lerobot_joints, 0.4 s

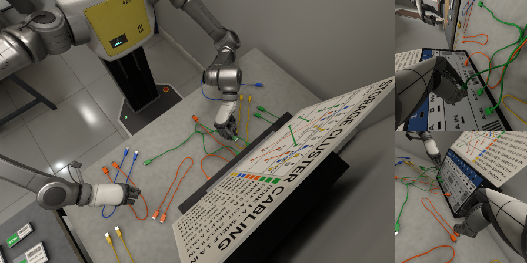R joints 89 87 -123 103 10 20 76, 620 -351 193, 13 22 -97, 66 71 25, 14, tips 15 29 134, 17 72 136, 7 47 80, -11 44 71. L joints 36 31 -37 114 34 -64 -39, 687 80 156, 69 7 -72, -10 99 0, 3, tips 17 -37 133, 18 -65 135, 7 -49 68, -12 -46 60. Torso joints 696. Base. Camera 830 -220 941, -29 24 -93, 65 76 -1
{"right_j1.pos": 89.2, "right_j2.pos": 87.2, "right_j3.pos": -123.0, "right_j4.pos": 102.9, "right_j5.pos": 10.4, "right_j6.pos": 19.8, "right_j7.pos": 76.4, "right_grip.pos": 14, "right_thumb_x.pos": 15.0, "right_thumb_y.pos": 29.2, "right_thumb_z.pos": 134.2, "right_index_x.pos": 16.6, "right_index_y.pos": 71.6, "right_index_z.pos": 135.7, "right_middle_x.pos": 7.2, "right_middle_y.pos": 47.2, "right_middle_z.pos": 80.0, "right_ring_x.pos": -11.0, "right_ring_y.pos": 43.5, "right_ring_z.pos": 71.3, "left_j1.pos": 35.7, "left_j2.pos": 30.8, "left_j3.pos": -36.5, "left_j4.pos": 114.4, "left_j5.pos": 33.9, "left_j6.pos": -63.6, "left_j7.pos": -38.6, "left_grip.pos": 3, "left_thumb_x.pos": 16.5, "left_thumb_y.pos": -37.5, "left_thumb_z.pos": 133.0, "left_index_x.pos": 17.6, "left_index_y.pos": -64.9, "left_index_z.pos": 134.6, "left_middle_x.pos": 7.3, "left_middle_y.pos": -48.9, "left_middle_z.pos": 67.5, "left_ring_x.pos": -11.6, "left_ring_y.pos": -46.2, "left_ring_z.pos": 60.5, "t1.pos": 695.7, "forward.pos": 0.0, "left.pos": 0.0, "turn_left.pos": 0.0}

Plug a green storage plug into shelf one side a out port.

{"right_j1.pos": 89.3, "right_j2.pos": 87.3, "right_j3.pos": -123.0, "right_j4.pos": 103.0, "right_j5.pos": 10.4, "right_j6.pos": 19.8, "right_j7.pos": 76.4, "right_grip.pos": 14, "right_thumb_x.pos": 15.4, "right_thumb_y.pos": 29.1, "right_thumb_z.pos": 134.2, "right_index_x.pos": 16.6, "right_index_y.pos": 71.4, "right_index_z.pos": 135.7, "right_middle_x.pos": 7.1, "right_middle_y.pos": 46.4, "right_middle_z.pos": 79.0, "right_ring_x.pos": -11.0, "right_ring_y.pos": 43.7, "right_ring_z.pos": 70.8, "left_j1.pos": 40.7, "left_j2.pos": 31.5, "left_j3.pos": -36.7, "left_j4.pos": 105.5, "left_j5.pos": 43.7, "left_j6.pos": -57.6, "left_j7.pos": -46.6, "left_grip.pos": 0, "left_thumb_x.pos": 19.4, "left_thumb_y.pos": -67.4, "left_thumb_z.pos": 119.2, "left_index_x.pos": 22.7, "left_index_y.pos": -34.9, "left_index_z.pos": 119.7, "left_middle_x.pos": 7.3, "left_middle_y.pos": -48.2, "left_middle_z.pos": 68.3, "left_ring_x.pos": -11.6, "left_ring_y.pos": -46.2, "left_ring_z.pos": 60.5, "t1.pos": 695.7, "forward.pos": 0.0, "left.pos": 0.0, "turn_left.pos": 0.0}
